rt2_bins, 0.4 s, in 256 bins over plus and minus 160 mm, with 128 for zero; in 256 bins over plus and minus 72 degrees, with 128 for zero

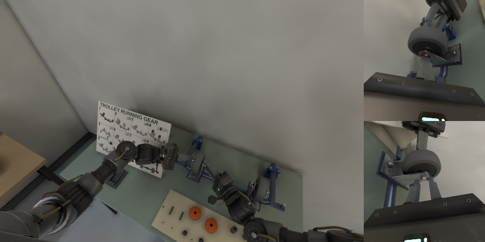R 505 -48 136, 79 61 -5, 8 -2 100, 23. L 534 41 136, 28 -89 -37, -55 17 -82, 0. Base. Camera 129 13 816, 68 10 -73, 15 -99 0

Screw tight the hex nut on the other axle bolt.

0 128 128 129 127 125 128 202 128 128 128 128 128 128 255 128 128 128
